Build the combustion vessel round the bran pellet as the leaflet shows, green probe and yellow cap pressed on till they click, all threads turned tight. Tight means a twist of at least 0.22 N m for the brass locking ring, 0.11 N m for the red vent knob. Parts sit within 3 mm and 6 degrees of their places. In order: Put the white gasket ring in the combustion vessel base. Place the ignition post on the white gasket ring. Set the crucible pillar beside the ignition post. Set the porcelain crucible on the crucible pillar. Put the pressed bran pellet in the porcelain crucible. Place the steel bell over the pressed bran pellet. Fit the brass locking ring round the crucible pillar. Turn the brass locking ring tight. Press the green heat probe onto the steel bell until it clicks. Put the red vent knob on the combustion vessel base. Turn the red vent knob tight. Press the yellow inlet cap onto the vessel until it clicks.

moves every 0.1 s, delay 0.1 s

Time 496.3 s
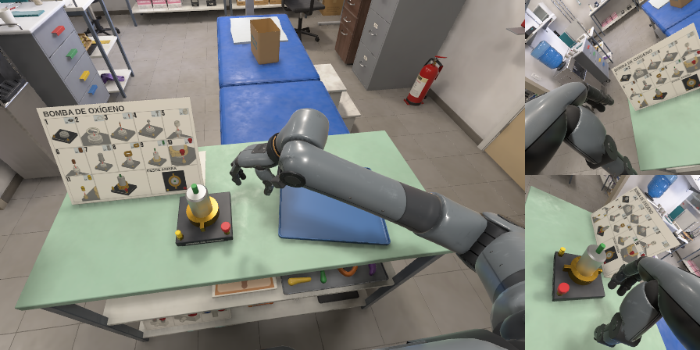C550 R495621343500600500413500549060t517509623i527585624m506585624r487540566e594593291 L386554293500600500543500410096t517513622i529394623m506393625r482393621e378567205 E492550

done
